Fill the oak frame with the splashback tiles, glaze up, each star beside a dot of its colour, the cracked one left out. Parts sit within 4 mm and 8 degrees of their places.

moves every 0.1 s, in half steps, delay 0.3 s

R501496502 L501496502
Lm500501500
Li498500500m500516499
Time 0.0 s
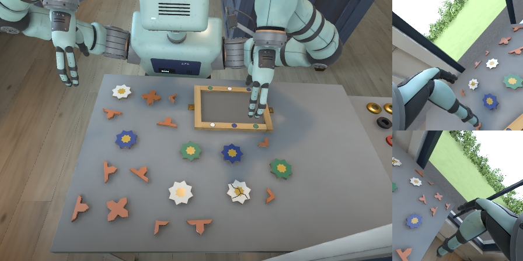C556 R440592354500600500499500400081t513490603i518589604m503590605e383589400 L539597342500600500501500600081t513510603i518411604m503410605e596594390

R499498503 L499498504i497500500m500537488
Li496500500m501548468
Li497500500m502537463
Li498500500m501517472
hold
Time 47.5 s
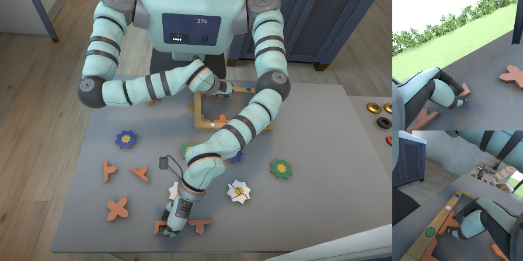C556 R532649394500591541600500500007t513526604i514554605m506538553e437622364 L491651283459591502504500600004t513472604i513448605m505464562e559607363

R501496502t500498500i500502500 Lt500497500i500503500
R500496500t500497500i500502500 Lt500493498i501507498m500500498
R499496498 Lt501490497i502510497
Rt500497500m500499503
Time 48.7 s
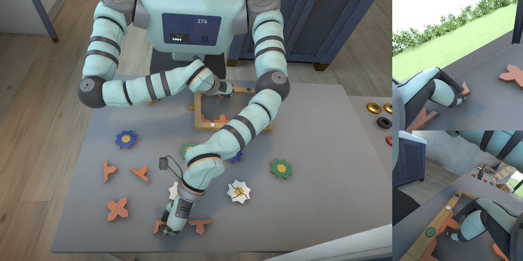C556 R532649393500591541600500500015t513520604i513558605m506537560e438621364 L491651283459591502504500600000t513469604i513452605m505463556e559606363

R472470467487508500500e468478498 L527462544502516499500e559482502
R455480445482514502500e446482503 L545476567504526499500m500499498
R438490425475518502500 L561488592506534500500
R428494414470520504500 L571494608506540500500
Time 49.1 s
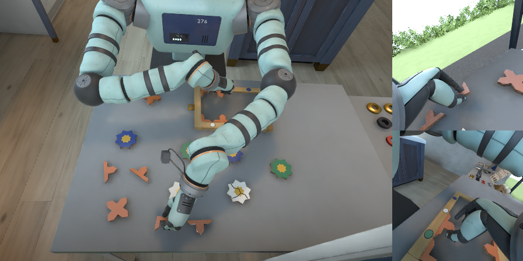C556 R530643391501593538600500498018t513518604i513561605m506536562e434616363 L493643286460591504508499600000t513469604i513452605m505463554e567602363

R424496409468520506500 L575496615506544498500
R424498407468522506500 L575498616508546498500
R425498404467522509500 L575498616510546497500
R422498403468522510500 L575498615507544496500
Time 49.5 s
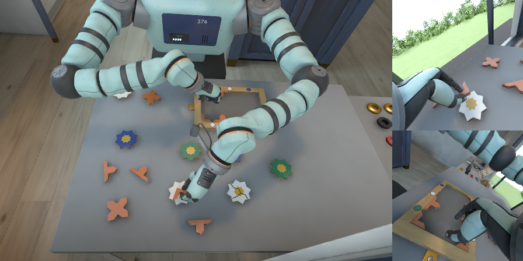C556 R516641373503598519599500484018t513518604i513561605m506536562e417611366 L507641307463591516533497594000t513469604i513452605m505462552e593603369

R423498405468522510500 L573498615507544496500
R425498404468524512500 L574498617507546496500
R426498406471522514500 L574498617507546496500
R429500410471522514500 L573498615507546496500
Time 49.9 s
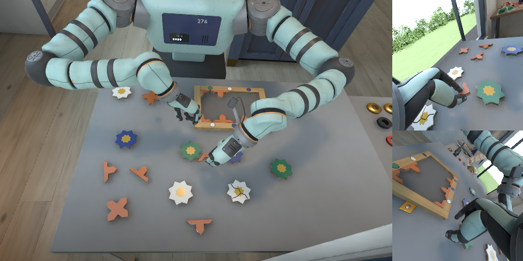C556 R501641354500600498595500470018t513518604i513561605m506536562e407608370 L521641328471592528558493581000t513469604i513452605m505462552e608603379

R436508420473520513500 L573498615507544496500
R446516429478516511500 L573498615506544494500
R459522446484512509500 L572498613506544494500
R469524464488510508500 L569500610504544494500
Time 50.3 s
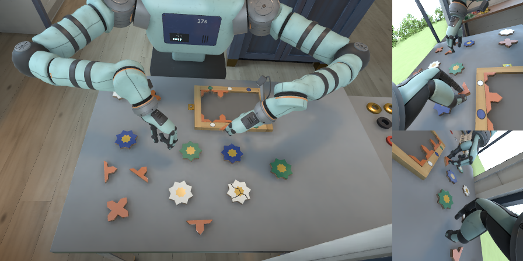C556 R482642330487596475588500453018t513518604i513561605m506536562e398606376 L540641357488591539583488554000t513469604i513452605m505462552e626599398

R483520480491506505500 L562504600504540494500
R493514492 L554508588504534494500
R497506499 L541512567503524497500
L527514546503518497500
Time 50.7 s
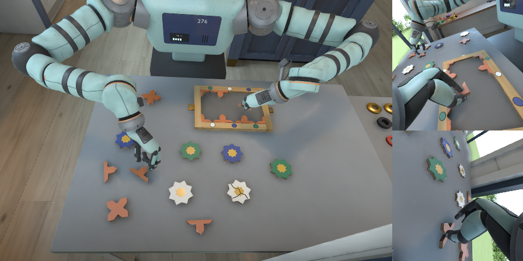C556 R474646320478592467584500445018t513518604i513561605m506536562e397609377 L557642380504591542595484525000t513469604i513452605m505462552e633591415

L515512527
L506508513502504499500
L502502506500502500500
L501498504
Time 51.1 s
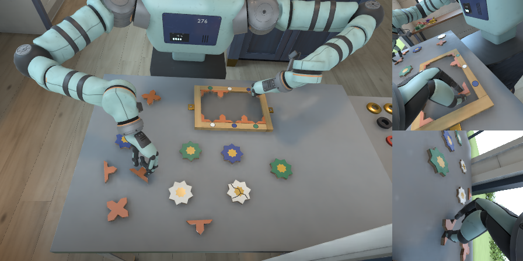C556 R473648319478591466584500445018t513518604i513561605m506536562e397610377 L564644392513590542598481509000t513469604i513452605m505462552e634586422

hold
hold
hold
hold
